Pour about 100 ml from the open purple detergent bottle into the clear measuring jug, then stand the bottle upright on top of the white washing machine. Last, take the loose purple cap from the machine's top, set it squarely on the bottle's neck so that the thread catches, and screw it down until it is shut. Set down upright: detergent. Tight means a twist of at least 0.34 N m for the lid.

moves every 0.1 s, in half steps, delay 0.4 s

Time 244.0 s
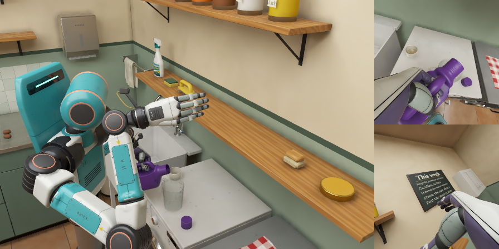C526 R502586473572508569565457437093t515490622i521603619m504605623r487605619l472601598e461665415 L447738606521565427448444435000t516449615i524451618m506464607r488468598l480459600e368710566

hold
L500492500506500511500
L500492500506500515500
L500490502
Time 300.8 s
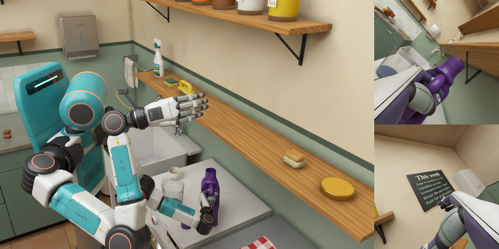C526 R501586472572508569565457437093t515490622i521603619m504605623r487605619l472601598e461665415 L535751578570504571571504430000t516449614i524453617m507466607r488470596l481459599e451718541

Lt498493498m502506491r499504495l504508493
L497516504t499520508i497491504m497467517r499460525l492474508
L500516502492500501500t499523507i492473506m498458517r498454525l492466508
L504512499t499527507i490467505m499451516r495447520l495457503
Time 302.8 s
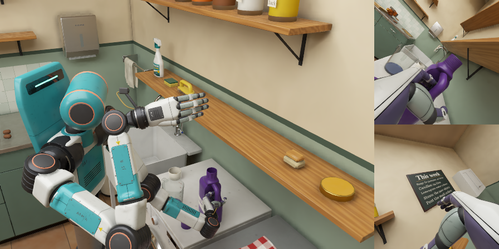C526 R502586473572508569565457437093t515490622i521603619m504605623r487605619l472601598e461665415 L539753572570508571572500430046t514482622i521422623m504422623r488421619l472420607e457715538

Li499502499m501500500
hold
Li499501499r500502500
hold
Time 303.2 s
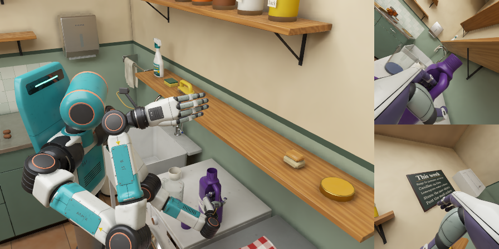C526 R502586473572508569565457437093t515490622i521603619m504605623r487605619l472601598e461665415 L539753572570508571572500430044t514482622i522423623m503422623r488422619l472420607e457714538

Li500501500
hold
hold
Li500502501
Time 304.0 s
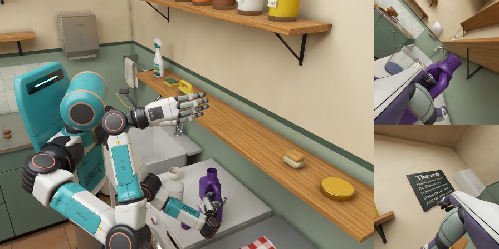C526 R502586473572508569565457437093t515490622i521603619m504605623r487605619l472601598e461665415 L539753572570508571572500430045t514482622i521422622m504422623r487421619l472420607e457714538

hold
hold
hold
Li499502499m500501500
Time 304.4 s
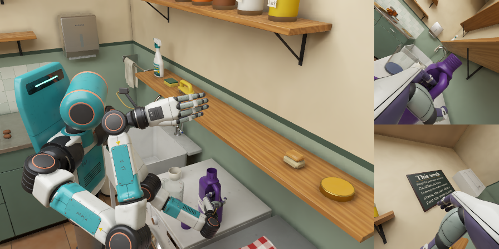C526 R502586473572508569565457437093t515490622i521603619m504605623r487605619l472601598e461665415 L539753572570508571572500430045t514482622i521422623m504421623r487421619l472420607e457714538

hold
hold
Li500502500m501502500
hold
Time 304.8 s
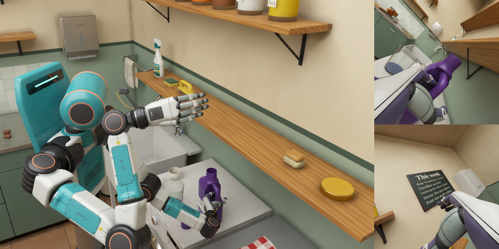C526 R502586473572508569565457437093t515490622i521603619m504605623r487605619l472601598e461665415 L539753572570508571572500430046t514482622i521422623m503421623r487421619l472420607e457714538

hold
hold
hold
hold
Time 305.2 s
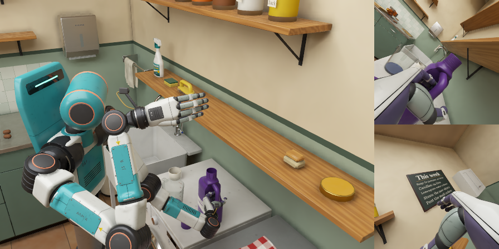C526 R502586473572508569565457437093t515490622i521603619m504605623r487605619l472601598e461665415 L539753572570508571572500430045t514482622i520422623m504422623r487421619l472420607e457714538

hold
Li501502500
hold
hold
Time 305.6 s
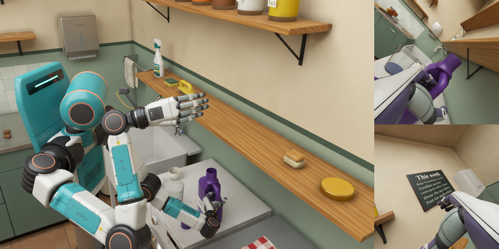C526 R502586473572508569565457437093t515490622i521603619m504605623r487605619l472601598e461665415 L539753572570508571572500430045t514482622i521422623m504422623r487421619l472420607e457714538

hold
hold
Li500503500
hold
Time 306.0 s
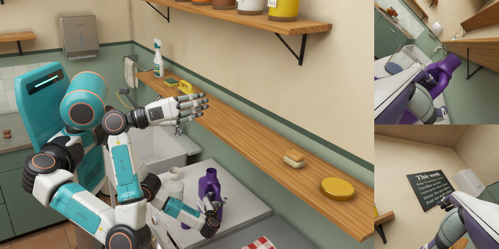C526 R502586473572508569565457437093t515490622i521603619m504605623r487605619l472601598e461665415 L539753572570508571572500430045t514482622i521422623m504422623r487421619l472420607e457714538

Lm499502500
L499500496500498500500i499502500
L493498495500496500500
L484498489498494500500
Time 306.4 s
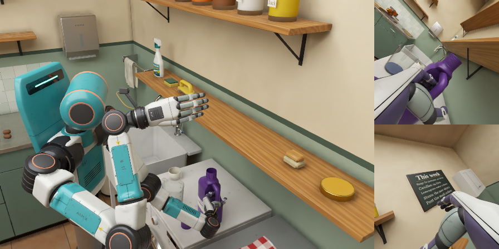C526 R502586473572508569565457437093t515490622i521603619m504605623r487605619l472601598e461665415 L539753572570508571572500430045t514482622i522422623m504422623r487421619l472420607e457714538

L474500486498494500500m500501499r500502500
L469498479500492500500r500499500e487508496
L464496472500488500500i500499500m501499500r500498500e492504497
L464492461500486502500i500498500e495500491
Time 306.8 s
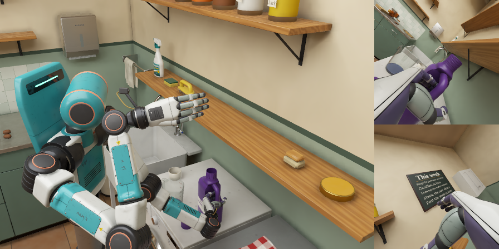C526 R502586473572508569565457437093t515490622i521603619m504605623r487605619l472601598e461665415 L538752571568508573573500432044t514482622i521423623m503422623r487423619l472420607e458714538

L466482448500486502500e500498488
L472478449497496504500r500499500e486506498
L479482470497514506500e450526518
L481486491497528508500e426536532
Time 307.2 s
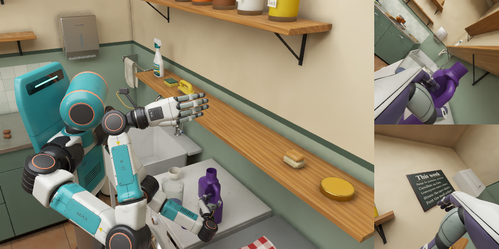C526 R502586473572508569565457437093t515490622i521603619m504605623r487605619l472601598e461665415 L531752566562509578578500437044t514482622i521424623m504423623r487422619l472420607e455716537

L482486499497534508500
L484486497497534508500
L487488496497534508500
L487488496495534505500e444514554
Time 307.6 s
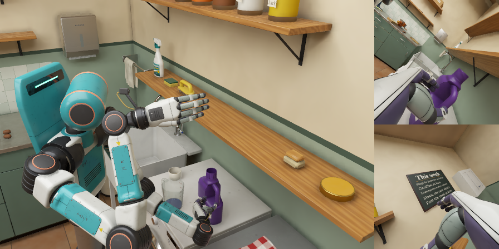C526 R502587473572508569565457437093t515490622i521603619m504605623r487605619l472601598e461665415 L526748557565513575576501435045t514482622i521422623m504422623r487422619l472420607e450718537

L485488495495534505500e453508563
L484488497497534508500e457504564
L486488498497532508500
L488488496495532507500
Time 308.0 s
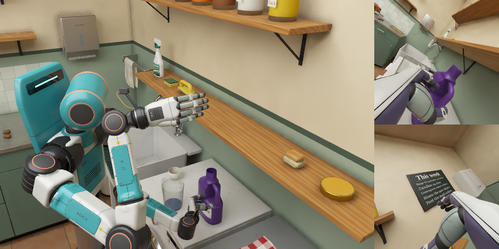C526 R502586473572508569565457437093t515490622i521603619m504605623r487605619l472601598e461665415 L523746555581520555556503417045t514482622i521422623m504422623r487421619l472420607e434724546

L488488496495530505500
L490490498497526506500e463496538
L492492499499520504500
L494494499500514502500
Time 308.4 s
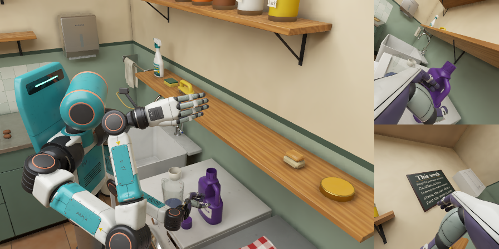C526 R502586473572508569565457437093t515490622i521603619m504605623r487605619l472601598e461665415 L520743553591526532533502406045t514482622i521422623m504422623r487421619l472420607e423726560

hold
hold
hold
hold
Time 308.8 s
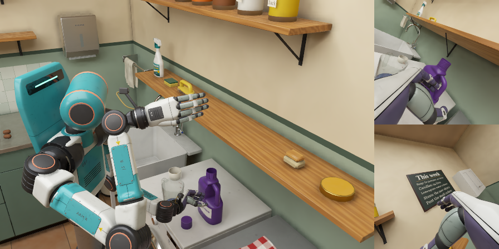C526 R502586473572508569565457437093t515490622i521603619m504605623r487605619l472601598e461665415 L519741552594530514515500401045t514482622i521422623m504422623r487421619l472420607e415725569

L502496498500502498500
L507488497501504494500e498500500
L513478494502508488500e496500497
L518470491503512484500e496500499
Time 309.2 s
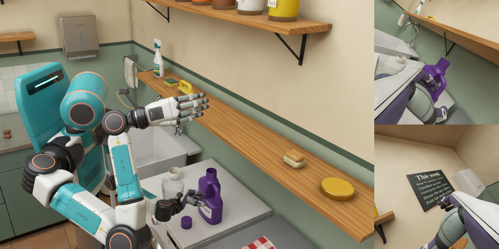C526 R502586473572508569565457437093t515490622i521603619m504605623r487605619l472601598e461665415 L518741552594531513513500401045t514482622i521422623m504422623r487421619l472420607e415724570

L520462487503516480500e496500501
L523452484506520475500e494500501
L524446478509524473500e492500501
L523440471511526471500e492498501
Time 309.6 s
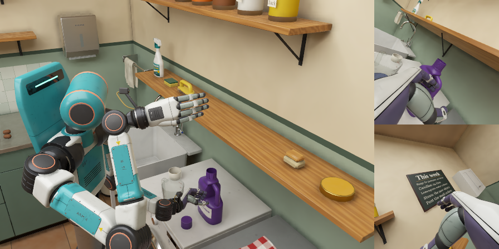C526 R502586473572508569565457437093t515490622i521603619m504605623r487605619l472601598e461665415 L521738551597525509509501400045t514482622i521422623m504422623r487421619l472420607e414724570

L520436465513530472500e492498501
L517438458517536472500e489498502
L510442451521540473500e487500504
L505446444522542477500e489500504
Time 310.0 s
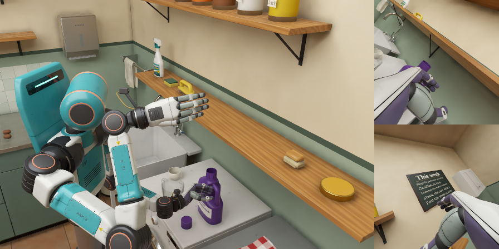C526 R502586473572508569565457437093t515490622i521603619m504605623r487605619l472601598e461665415 L526726546600506493493506400045t514482622i521422623m504422623r487421619l472420607e413724570

L498456437525544482500e489498504
L493472434531544487500e487498504
L489490435536544494500e487498504
L486508437540542503500e487498504
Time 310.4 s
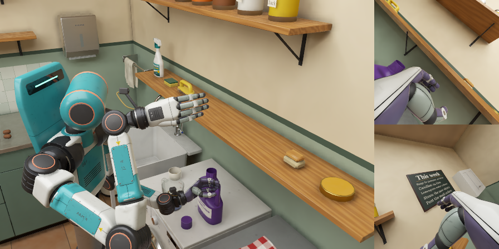C526 R502586473572508569565457437093t515490622i521603619m504605623r487605619l472601598e461665415 L530712535593489466469523408045t514482622i521422623m504422623r487421619l472420607e411724570

L485528445543540509500e487496504
L483548457544536515500e487496506
L482566473547528524500
L483580493548520530500
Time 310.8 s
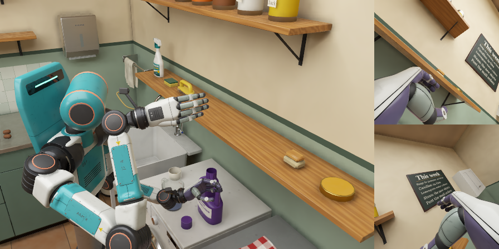C526 R502586473572508569565457437093t515490622i521603619m504605623r487605619l472601598e461665415 L528708519576496435443546432045t514482622i521422623m504422623r487421619l472420607e408724571

L482588511549514535500e487498506
L483594532548508539500e490496511
L483594554546498540500e487496504
L479588567546492542500e486498500
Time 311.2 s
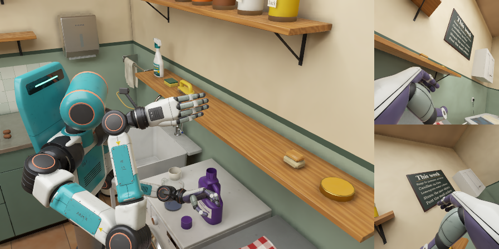C526 R502586473572508569565457437093t515490622i521603619m504605623r487605619l472601598e461665415 L524721510556531423423554466045t514482622i521422623m504422623r487421619l472420607e405723571

L474580581544486542500e488498500
L473570591540480539500e488498500
L470560594539476535500e488498500
L466548594535474532500e490498500
